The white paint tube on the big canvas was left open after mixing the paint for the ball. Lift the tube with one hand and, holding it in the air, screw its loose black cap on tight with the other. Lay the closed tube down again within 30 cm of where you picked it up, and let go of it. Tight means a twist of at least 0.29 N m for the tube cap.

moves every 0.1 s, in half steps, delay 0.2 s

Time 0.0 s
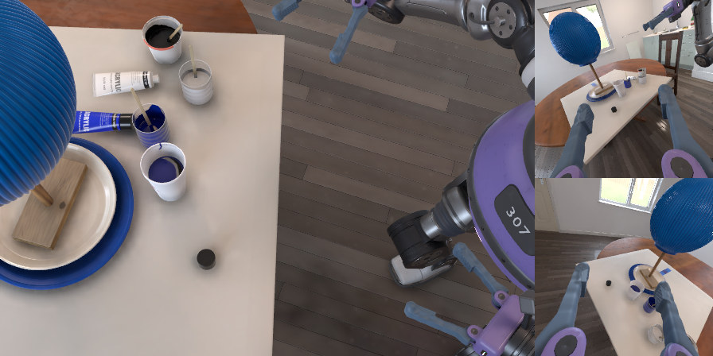C566 R516708401435531431428501569100e564765468 L559728314427514567568502574100e645784258

hold
R500504500 L500504500
R500518500e500518500 L500518500e500518500
R500534500e498534501 L500534500e497534500
R500544500e500544500 L500546500e503544500
R500550500e506552495 L500552500e510544503
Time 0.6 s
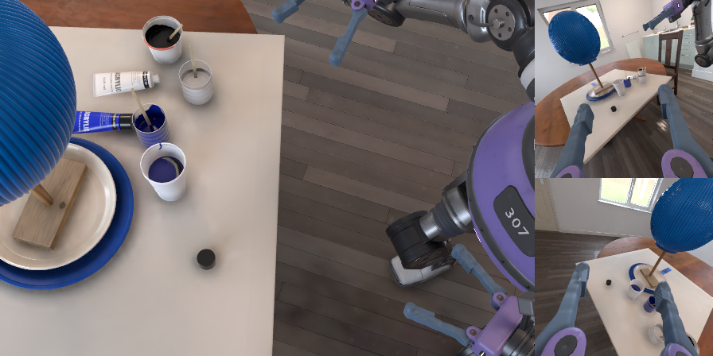C566 R516713401435531431428501569100e564770467 L559733314427514567568502574100e645788258

R500550500e506550495 L500548500e507544502
R500542500e502542499 L500542500e500542500
R500540500e498540501 L500540500e500540500
R500538500e498536501 L500538500e497540500
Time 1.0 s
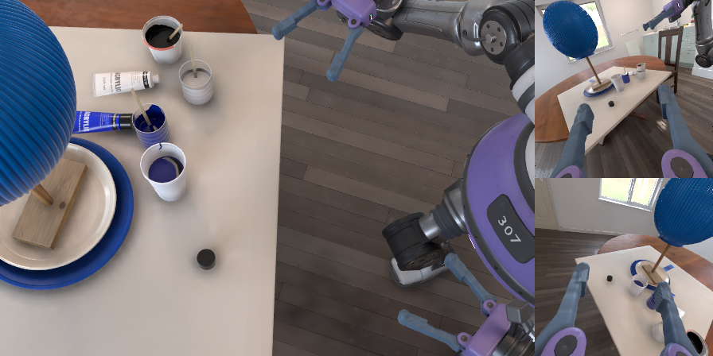C566 R516723401435531431427501569100e565780467 L559743314427514567568502574100e646798258

R500534500e495534504 L500534500e493538498
R500524500e490522507 L500524500e486532495
R500510500
hold
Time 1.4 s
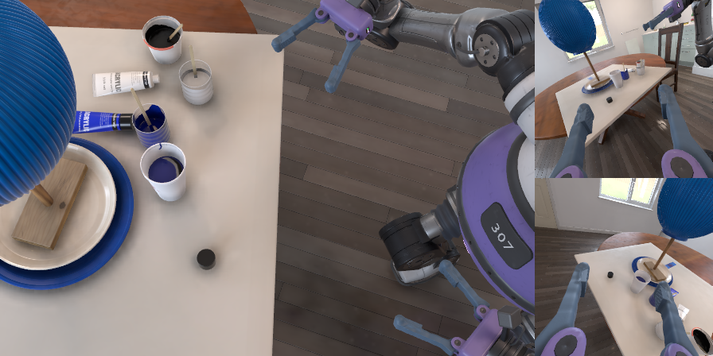C566 R516731401435531431428501569100e564788468 L559751314427514567568502574100e645807258

hold
hold
hold
R486520505500500500460 L486514505500500500462
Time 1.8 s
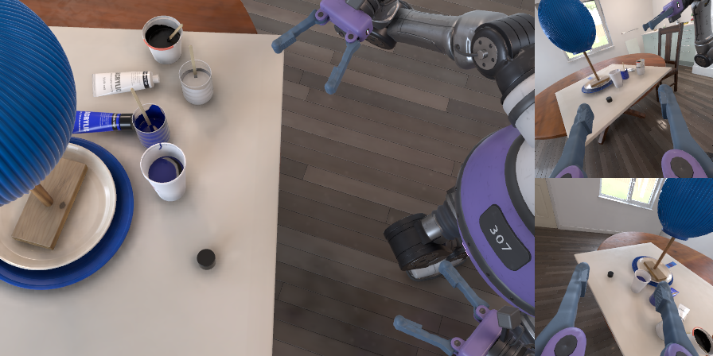C566 R516731401435531431428501569100e564788468 L559751314427514567568502574100e645807258

R471540514499500498460 L472526509
R452552523498502497460 L456534515
R440558530496502495465 L444536519502500499500
R426560535492504493500 L432538523
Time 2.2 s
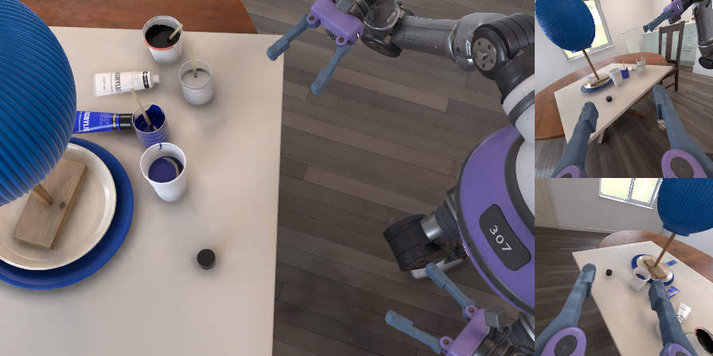C566 R509738404435531431428502569061e569794464 L553756316427514567568502573063e644808260

R417560539491506492500 L422536526502498499500
R412556543492506489500 L419534528503498498500
R411550544494508485500 L419530528502498496500
R409546545502514479500 L416528528498498494500
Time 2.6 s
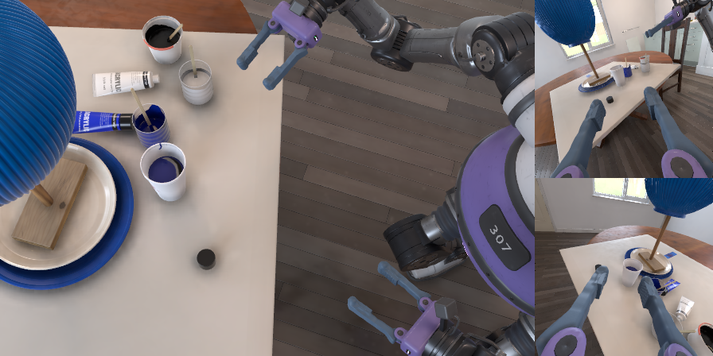C566 R492751412435531431430511571049e573799461 L537763322427513567568499574062e635809267

R407546546511520472500e454456522 L413526527497496492500
R411544544521524467500e444438529 L414526529494492489500
R418540544527526463500e441422531 L416528528491490484500
R425536543530530463500e439416525 L415526526487490482500
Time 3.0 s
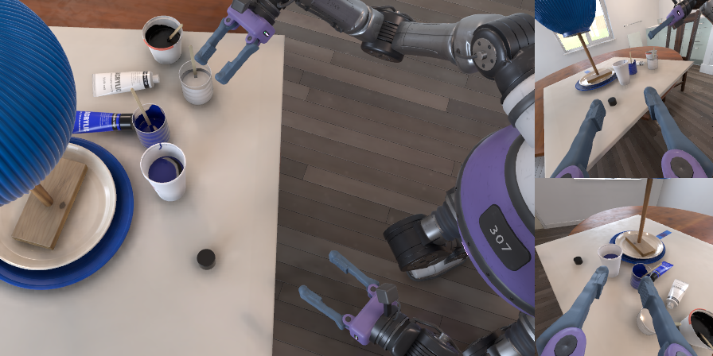C566 R471762422435549442443519580049e564791465 L517770328426519565565497576062e621806274

R431534541534532465500e438420511 L415528526486488481500
R437534539535532467500e436428490 L416530528483486478500
R441532539533530468500e433438470 L416532528482484476500
R446534538535530469500e433448453 L420534527482484479500e433438534
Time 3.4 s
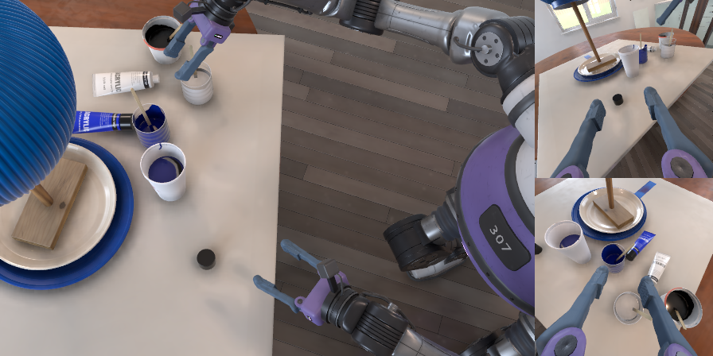C566 R456771431443577471467511594049e550774467 L498776334425537555558497581062e606796282

R446536535536530471500 L425538526483486480500e435424513
R450540530534528475500 L435538520485488484500e444424505
R457544527529524479500e456458448 L449536515490492487500e458436507
R468542521519516488500e475470469 L466532511495496494500e474456505
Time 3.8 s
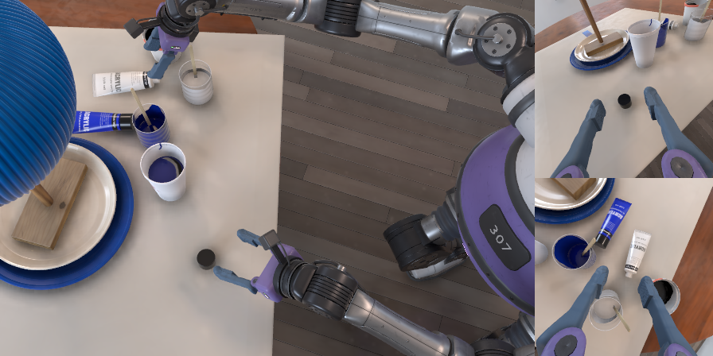C566 R444780438460592503488491599049e536764454 L482785340427554542550499587062e592781287

R481534514509508496500 L478526507e486472501
R492518506 L490516503500498500500e494488499
R497504502
hold
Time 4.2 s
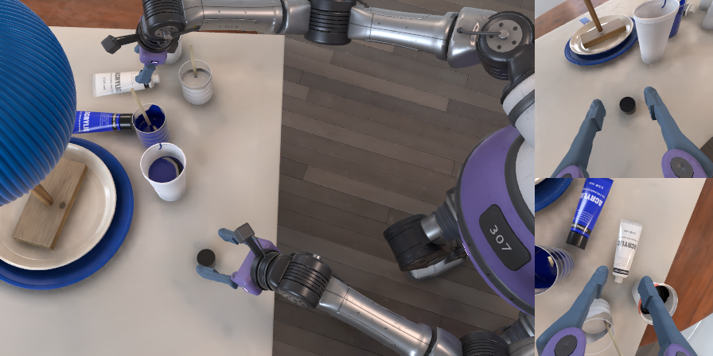C566 R439788441467593514494483598049e532760449 L476790342428557539548500588062e588774288

hold
hold
R495518504 L491516502
R492538509 L485532506
R489552508 L483542510
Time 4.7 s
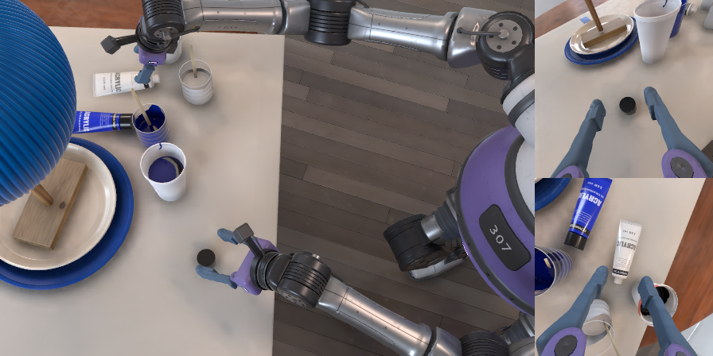C566 R439788442467593514494483598049e532760449 L476791342428557539548500588062e587774288

R488554507501502502500 L482544509
R489550506 L483540508
R492544506 L486534508
R495534504 L489526506
